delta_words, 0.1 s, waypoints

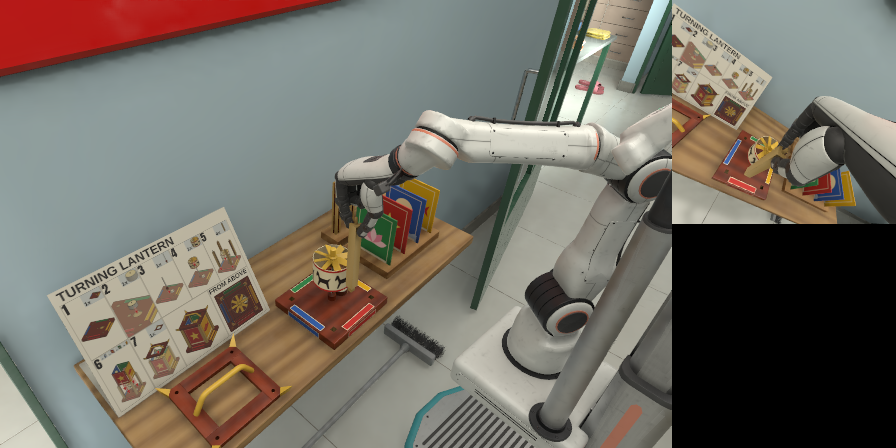R 57 609 792, -4 100 5, -70 -6 71, 5, tips 23 47 176, 23 82 177, 10 64 89, -15 61 80, -31 60 72. Base. Camera 948, 2 61 79, 100 -3 0

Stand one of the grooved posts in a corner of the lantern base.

R left 30 down 60 near 20 ccw 2 tipleft 1 close 5t501514496i502487496m500500500r500500500l501499500 B500499500
